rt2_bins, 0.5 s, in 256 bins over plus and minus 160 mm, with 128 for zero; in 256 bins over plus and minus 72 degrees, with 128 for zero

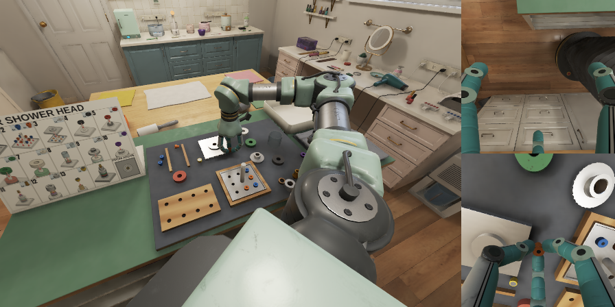R 404 -460 69, 0 0 -100, -74 67 -1, 12, tips 0 -14 146, 13 7 146, -12 7 146. L 367 354 261, 0 0 -100, 0 -100 0, 142, tips 0 82 147, 71 -41 147, -71 -41 147. Base. Head -51 45. Camera 76 -64 557, 44 -55 -71, -77 -63 0

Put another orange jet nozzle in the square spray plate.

0 74 163 126 128 128 123 254 128 128 128 128 128 128 128 128 128 128 128 128 128 128 128 0 128 128 128 128 128 128 128 128 128 128 128 128 128 128
